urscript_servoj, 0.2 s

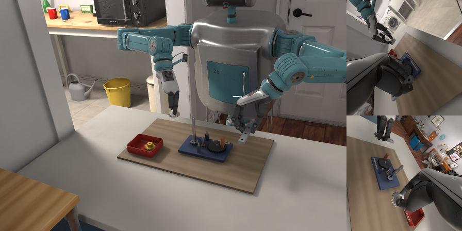R joints 113 25 -89 97 -100 62 -148, 565 -6 117, 0 0 -100, 72 69 0, 4, tips 15 32 124, 16 59 125, 6 44 64. L joints 101 61 -76 97 112 -70 -52, 546 257 106, 17 2 -98, -14 99 0, 13, tips 14 -31 124, 21 -58 126, 4 -59 125. Torso joints 187. Base. Camera 1330 564 614, -70 -53 -48, -57 82 -7
servoj([1.9712, 0.4432, -1.5494, 1.6910, -1.7447, 1.0780, -2.5836]) # right
rq_move(244) # right
set_thumb([0.015, 0.032, 0.124]) # right
set_index([0.016, 0.059, 0.125]) # right
set_middle([0.006, 0.044, 0.064]) # right
servoj([1.7667, 1.0724, -1.3207, 1.6941, 1.9463, -1.2265, -0.9000]) # left
rq_move(221) # left
set_thumb([0.014, -0.031, 0.124]) # left
set_index([0.021, -0.058, 0.126]) # left
set_middle([0.004, -0.059, 0.125]) # left
set_torso([0.187])
set_base([0.000, 0.000, 0.0000])

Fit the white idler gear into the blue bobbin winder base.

servoj([2.0294, 0.3104, -1.5117, 1.5458, -1.6890, 1.1350, -2.5949]) # right
rq_move(255) # right
set_thumb([0.017, 0.047, 0.119]) # right
set_index([0.018, 0.045, 0.120]) # right
set_middle([0.006, 0.045, 0.062]) # right
rq_move(255) # left
set_thumb([0.015, -0.048, 0.119]) # left
set_index([0.021, -0.046, 0.120]) # left
set_middle([0.004, -0.053, 0.122]) # left
